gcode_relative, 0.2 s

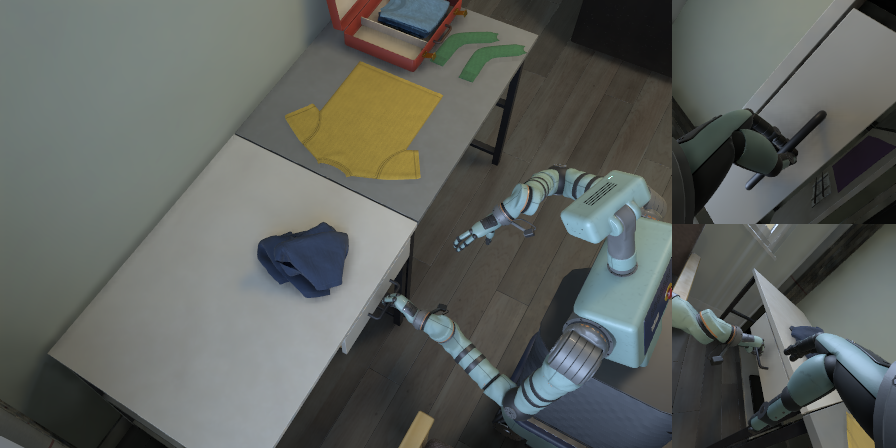R 478 10 217, 17 20 -97, 62 74 26, 81, tips 13 -10 103, 18 89 104, 3 90 105. L 647 208 28, 78 0 -63, -63 -1 -78, 0, tips 12 -35 103, 17 -39 104, 3 -36 102. Base. Camera 214 977 1955, 31 -41 -86, -85 -53 -6

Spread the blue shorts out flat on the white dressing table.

T2 G91 G1 X-0.7 Y0.2 Z-0.8
